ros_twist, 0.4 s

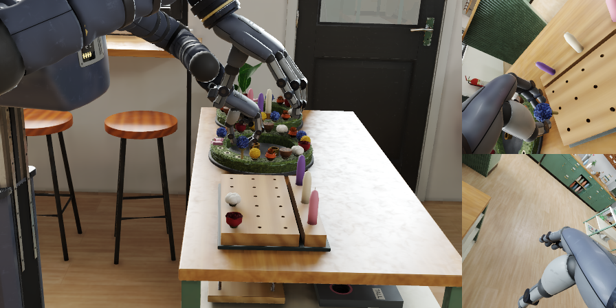R 500 -268 410, 0 0 -100, 100 0 0, 96, tips 15 -12 123, 21 106 124, 4 106 125, -13 107 122, -28 104 102. L 399 296 159, -5 20 -98, -96 -27 0, 28, tips 15 -23 124, 24 -66 125, 6 -65 126, -10 -41 59, -22 -40 54. Base. Camera 603 -1109 640, -15 93 -34, 98 18 3

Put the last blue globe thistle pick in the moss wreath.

right_twist: {linear: {x: 0.000, y: 0.000, z: 0.000}, angular: {x: 0.00, y: 0.00, z: 0.00}}
right_gripper: {position: 0.096}
right_thumb: {thumb_x: 0.000, thumb_y: 0.000, thumb_z: 0.000}
right_index: {index_x: 0.000, index_y: 0.000, index_z: 0.000}
right_middle: {middle_x: 0.000, middle_y: 0.000, middle_z: 0.000}
right_ring: {ring_x: 0.000, ring_y: 0.000, ring_z: 0.000}
right_little: {little_x: 0.000, little_y: 0.000, little_z: 0.000}
left_twist: {linear: {x: -0.047, y: 0.264, z: 0.018}, angular: {x: 0.01, y: 0.00, z: 0.78}}
left_gripper: {position: 0.013}
left_thumb: {thumb_x: 0.000, thumb_y: 0.000, thumb_z: 0.000}
left_index: {index_x: 0.000, index_y: 0.000, index_z: 0.000}
left_middle: {middle_x: 0.000, middle_y: 0.000, middle_z: 0.000}
left_ring: {ring_x: -0.002, ring_y: -0.002, ring_z: -0.002}
left_little: {little_x: 0.000, little_y: 0.000, little_z: 0.000}
cmd_vel: {linear: {x: 0.000, y: 0.000}, angular: {z: 0.000}}
